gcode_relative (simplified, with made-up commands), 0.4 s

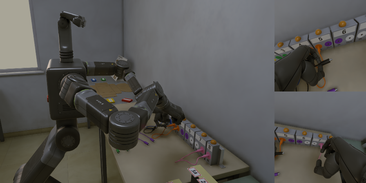R 465 -258 192, 11 30 -95, 94 -34 0, 12, tips 17 28 106, 18 66 108, 6 43 74, -10 40 66, -21 39 59. L 504 -78 75, 5 -27 -96, -97 -23 1, 0, tips 17 -38 106, 19 -55 107, 6 -45 63, -10 -43 56, -22 -42 51. Base. Camera -9 -1104 652, 31 90 -30, 95 -32 1

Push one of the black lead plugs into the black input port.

T1 G91 G1 X-0.3 Y0.3 Z0.3 A0.0 B0.0 C0.0 S12.1
T2 G91 G1 X-13.7 Y44.5 Z95.9 A-0.4 B3.1 C10.7 S0.0
T2 M100 (thumb) 0.4 -3.6 -2.4
T2 M100 (index) 0.8 3.9 -2.2
